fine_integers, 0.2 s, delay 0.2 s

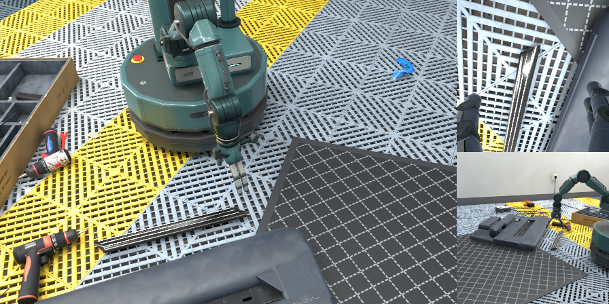R 540 -14 190, 1 -1 -100, 96 27 1, 106, tips 0 -63 122, 10 62 123, -10 62 123. Camera 1349 -188 1049, -72 15 -68, 26 96 -6
53969,-1384,18999,18942,24872,52,10590,0,-6348,12228,967,6240,12327,-967,6239,12328

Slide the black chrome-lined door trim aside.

53441,1859,15498,21968,22158,310,10590,0,-6342,12231,967,6235,12329,-967,6235,12329
